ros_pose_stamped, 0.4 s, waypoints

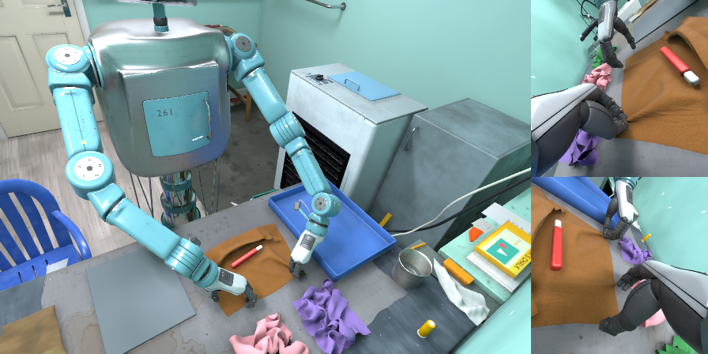R 581 -46 28, 2 3 -100, 58 82 3, 70, tips 15 4 124, 21 89 125, 4 89 125. L 583 170 20, 0 -2 -100, -50 87 -2, 0, tips 15 -44 122, 20 -57 125, 5 -55 124. Base. Camera 945 -253 814, -62 46 -64, 53 84 9
right_pose: {position: {x: 0.5809, y: -0.0458, z: 0.0284}, orientation: {x: 0.303, y: 0.953, z: 0.016, w: 0.007}}
right_gripper: {position: 0.0704}
right_thumb: {thumb_x: 0.0148, thumb_y: 0.0038, thumb_z: 0.1241}
right_index: {index_x: 0.0208, index_y: 0.0892, index_z: 0.1254}
right_middle: {middle_x: 0.0042, middle_y: 0.0893, middle_z: 0.1251}
left_pose: {position: {x: 0.5835, y: 0.1703, z: 0.0200}, orientation: {x: 0.258, y: -0.966, z: 0.012, w: 0.001}}
left_gripper: {position: 0.0000}
left_thumb: {thumb_x: 0.0150, thumb_y: -0.0438, thumb_z: 0.1223}
left_index: {index_x: 0.0195, index_y: -0.0569, index_z: 0.1250}
left_middle: {middle_x: 0.0045, middle_y: -0.0549, middle_z: 0.1239}
base: {forward: 0.0000, left: 0.0000, turn_left: 0.000}

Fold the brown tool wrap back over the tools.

right_pose: {position: {x: 0.5803, y: -0.0453, z: 0.0297}, orientation: {x: 0.303, y: 0.953, z: 0.016, w: 0.007}}
right_gripper: {position: 0.0701}
right_thumb: {thumb_x: 0.0150, thumb_y: 0.0036, thumb_z: 0.1241}
right_index: {index_x: 0.0207, index_y: 0.0892, index_z: 0.1255}
right_middle: {middle_x: 0.0042, middle_y: 0.0899, middle_z: 0.1248}
left_pose: {position: {x: 0.5835, y: 0.1704, z: 0.0209}, orientation: {x: 0.258, y: -0.966, z: 0.012, w: 0.001}}
left_thumb: {thumb_x: 0.0177, thumb_y: -0.0625, thumb_z: 0.1139}
left_index: {index_x: 0.0196, index_y: -0.0400, index_z: 0.1179}
left_middle: {middle_x: 0.0048, middle_y: -0.0499, middle_z: 0.1216}
base: {forward: -0.0002, left: 0.0000, turn_left: 0.000}
